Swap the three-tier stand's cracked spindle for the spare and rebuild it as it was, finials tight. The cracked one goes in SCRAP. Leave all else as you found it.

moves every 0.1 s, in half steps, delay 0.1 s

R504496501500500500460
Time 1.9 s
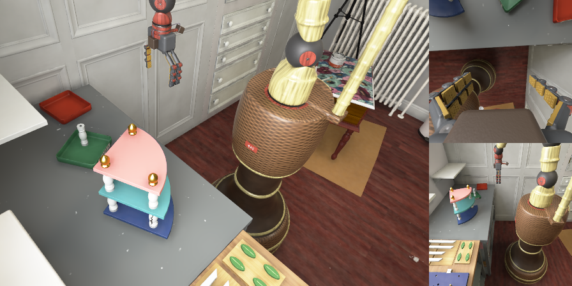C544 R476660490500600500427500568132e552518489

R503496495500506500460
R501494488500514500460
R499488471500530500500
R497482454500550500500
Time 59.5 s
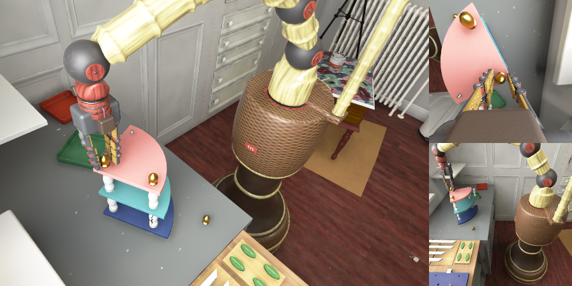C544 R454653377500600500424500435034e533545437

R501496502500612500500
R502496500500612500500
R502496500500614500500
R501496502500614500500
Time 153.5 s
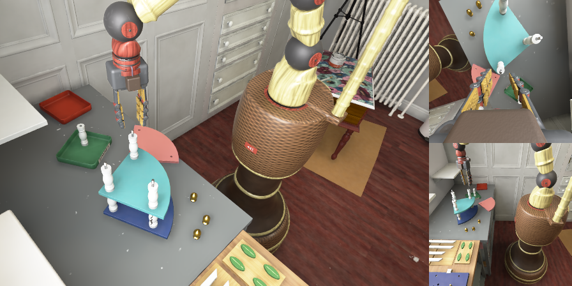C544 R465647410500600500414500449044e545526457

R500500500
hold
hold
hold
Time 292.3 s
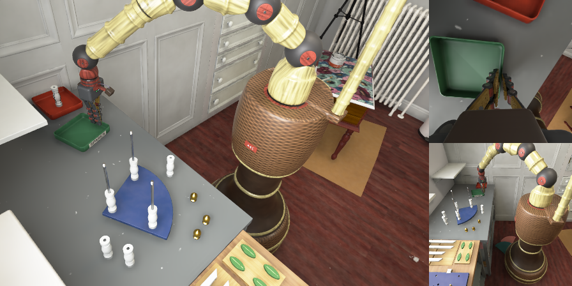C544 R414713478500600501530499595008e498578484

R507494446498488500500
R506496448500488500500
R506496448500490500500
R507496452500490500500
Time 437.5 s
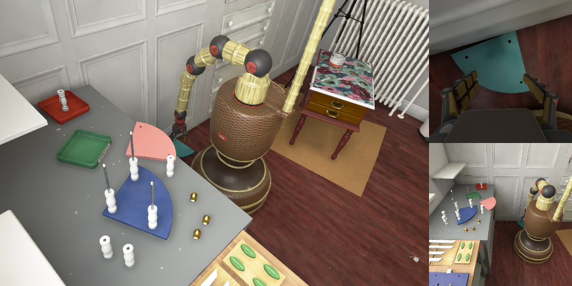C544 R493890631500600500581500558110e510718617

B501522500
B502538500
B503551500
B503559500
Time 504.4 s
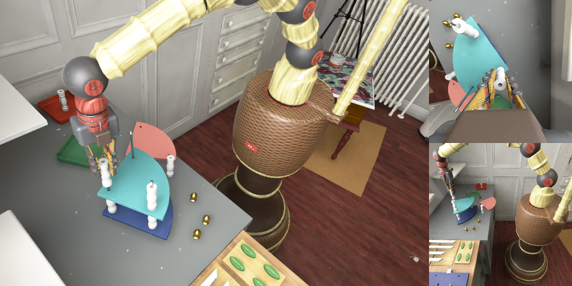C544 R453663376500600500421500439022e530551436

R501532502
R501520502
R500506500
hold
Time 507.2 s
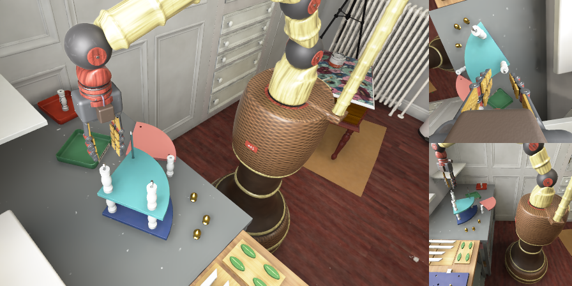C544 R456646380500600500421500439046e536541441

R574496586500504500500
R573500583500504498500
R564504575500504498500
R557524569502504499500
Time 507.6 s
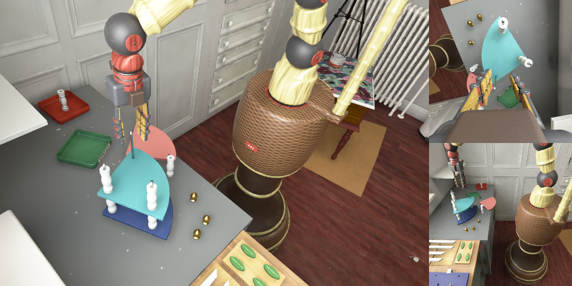C544 R470645395499600500419499441046e548529452

R556548567502504499500
R553572560502504499500
R549586555500504498500
R542596549500504500500
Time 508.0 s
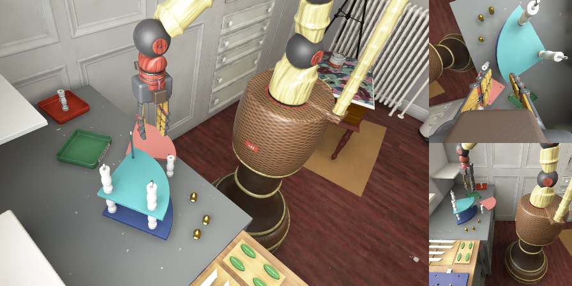C544 R481654409500600500418500443046e554526458

R538600546500504500500
R535596543
R532588538500504500500
R527572531
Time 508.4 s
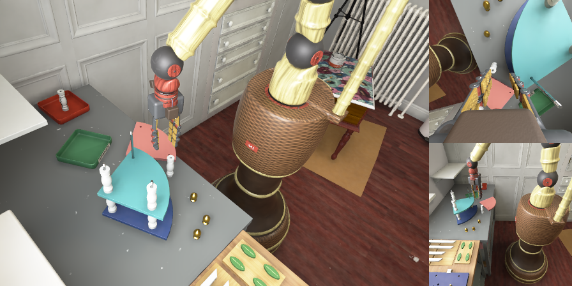C544 R489674418500600500416500445046e551530458

R522558522
R511538513
R505524505
hold
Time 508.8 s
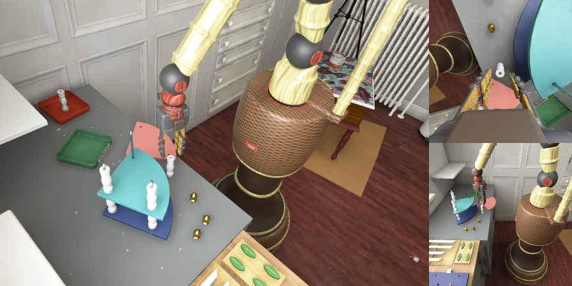C544 R493687422500600500416500446046e548534457

R501502502
hold
hold
R502496500
hold
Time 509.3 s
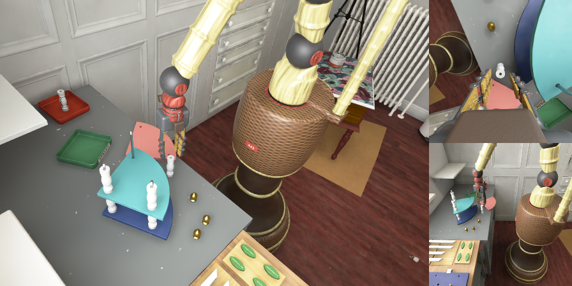C544 R493689423500600500416500446046e547535457

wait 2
R502506500
R502518500
R502536500
R502548500
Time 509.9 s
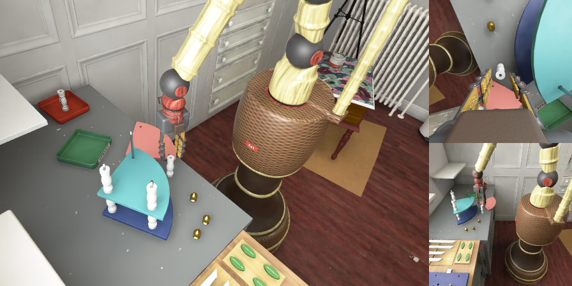C544 R493691422500600500416500446046e546536456

R501550502
R501544502500500500500
R501530502
R504518501
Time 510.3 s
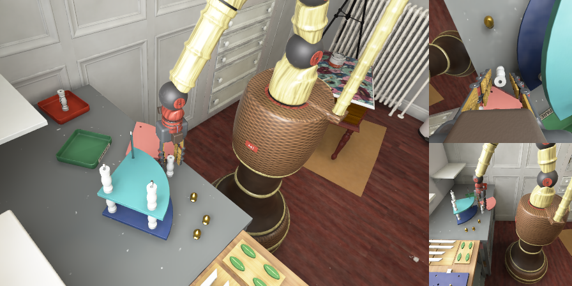C544 R493701422500600500416501446046e541542453

R502506500
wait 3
R502496500500500500460
R502496500500500500460
R501496502500500500460
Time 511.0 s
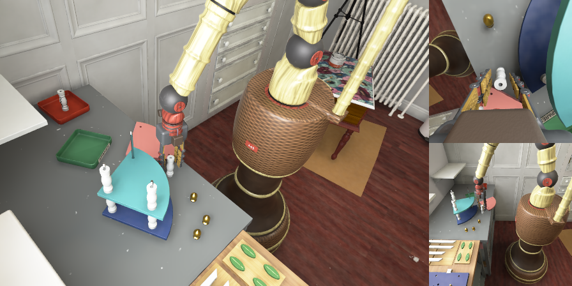C544 R493703422500600500416500446046e540544452

hold
R501498502500500500460
R502498500500500500463
hold
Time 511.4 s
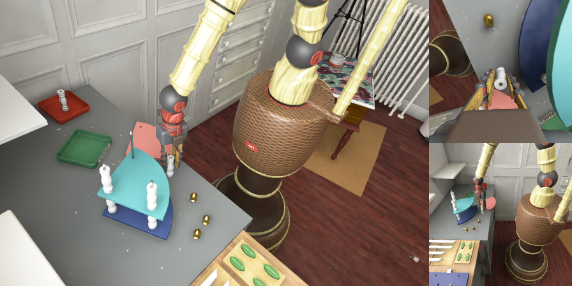C544 R493703423500600500416501446025e540544452

hold
hold
hold
hold
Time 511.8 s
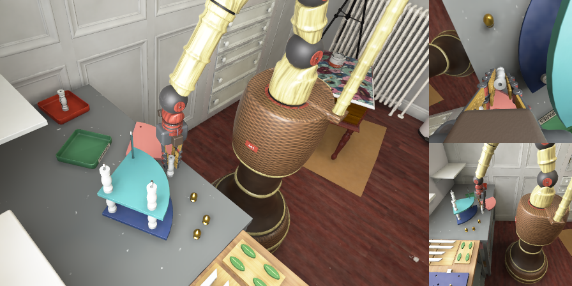C544 R493703422500600500416501446023e540544452

hold
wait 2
R502486500
R500472500
R498448500
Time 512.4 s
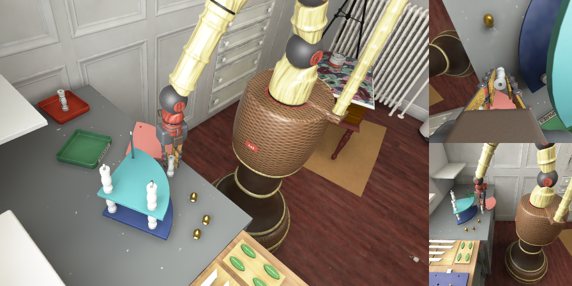C544 R494703422500600500416501446023e540544452

R498428500
R489404495
R481390491
R472384487
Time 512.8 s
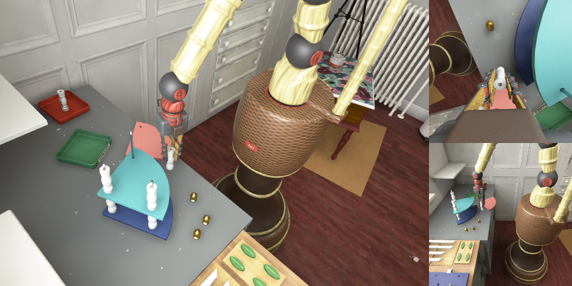C544 R492690422500600500416500446023e546536456

R470384487500502498500
R470384487
R470384487
R472384487
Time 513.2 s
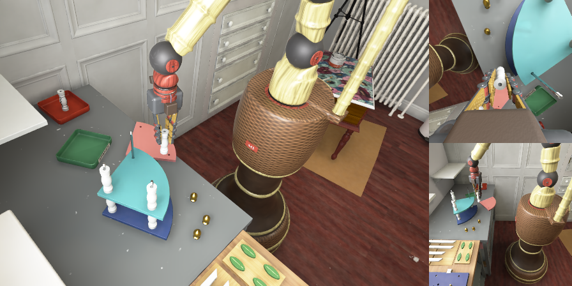C544 R487667419501600500415501447023e553527461

R472384487
R468384486500502500500
R464390485
R461404482e493502496
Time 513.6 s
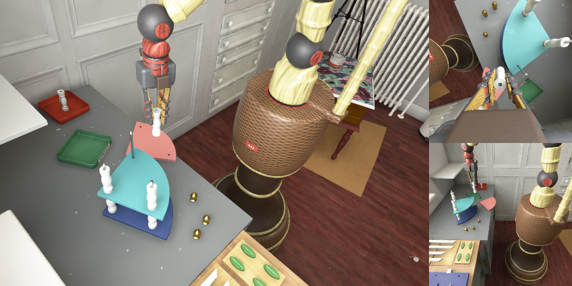C544 R480645416500600500415500447023e558521464

R457422482
R454450479
R450474478500502500500
R458500480
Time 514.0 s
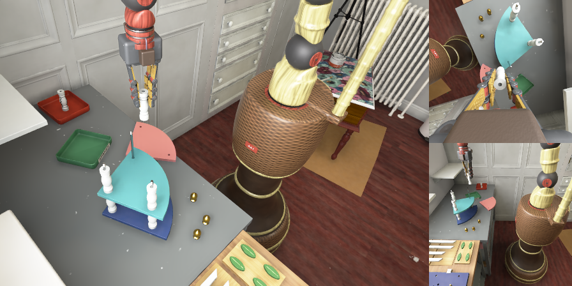C544 R471629412501600500415501448023e556522463

R467512484
R483526492500500502500
R496534499
R502532500
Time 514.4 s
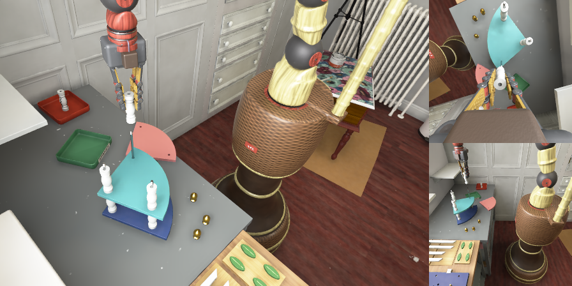C544 R464631409501600501414501449023e549526460

R502522500
R502510500
hold
hold
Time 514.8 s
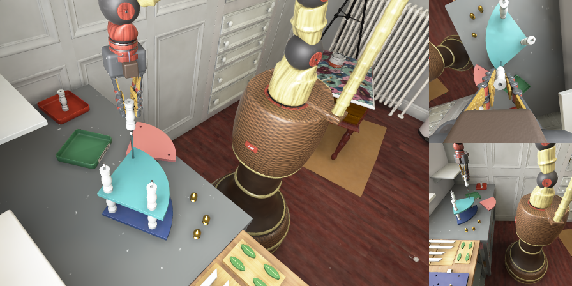C544 R464636409501600501414501449023e548527459

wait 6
R504496501
hold
hold
hold
R502502500
R500508500
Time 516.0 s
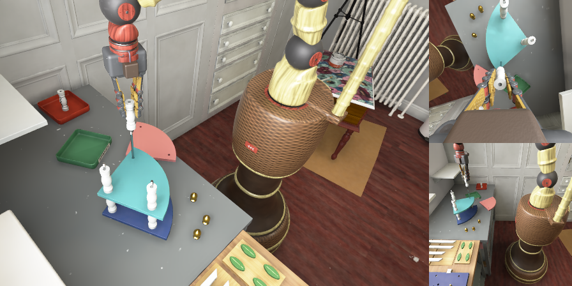C544 R464637409501600501414501449023e548527459

R500512500
R500510500
R502510500
R504508501
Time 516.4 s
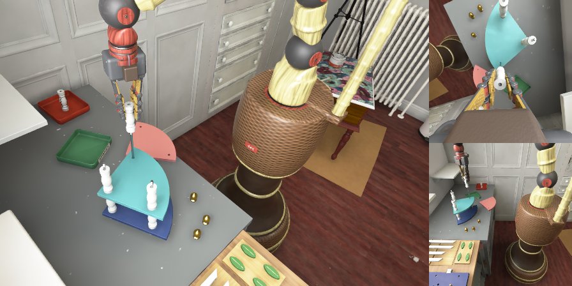C544 R464639408501600501414501449023e547528458

R504508501
R502506500
hold
hold
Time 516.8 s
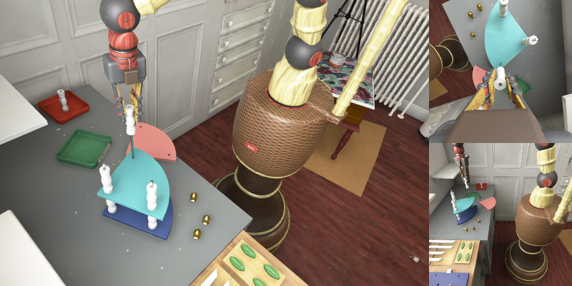C544 R464641408501600501414501449023e547528458

hold
R503506503
R503518503
R504538501
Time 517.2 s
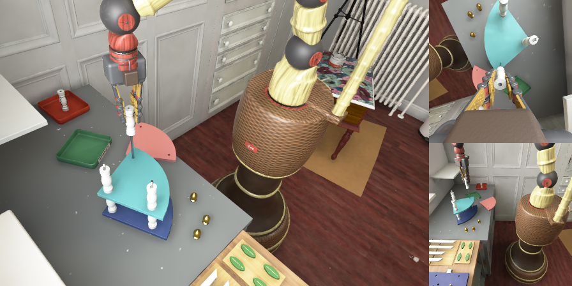C544 R464642408500600501414501449023e547529458

R500550500
R502558500
R500558500
R502560500
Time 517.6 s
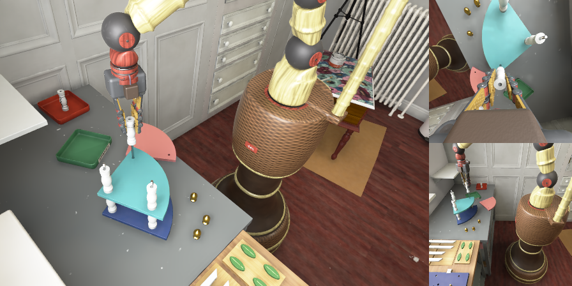C544 R464653408501600501414501449023e544532456

R502558500
R502552500
R502546500
R502532500
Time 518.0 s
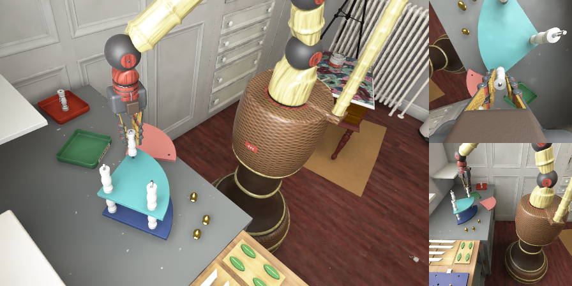C544 R464665408501600501414501449023e540537454

R501518502
hold
R502500500
hold
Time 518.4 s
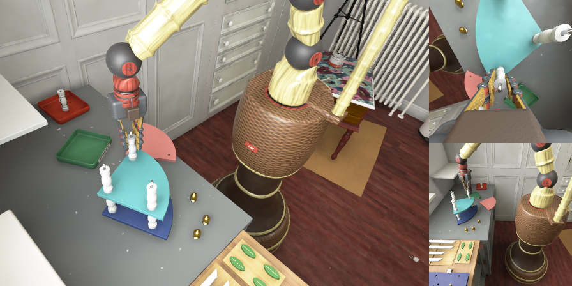C544 R464669409500600501414501449023e538539453

hold
R502498500500500500523
hold
hold
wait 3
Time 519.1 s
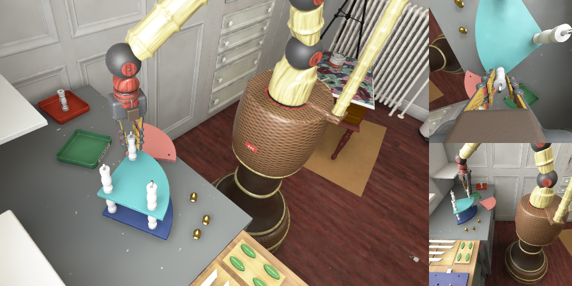C544 R464669408501600501414501449030e538539453

hold
hold
hold
hold
R502488500
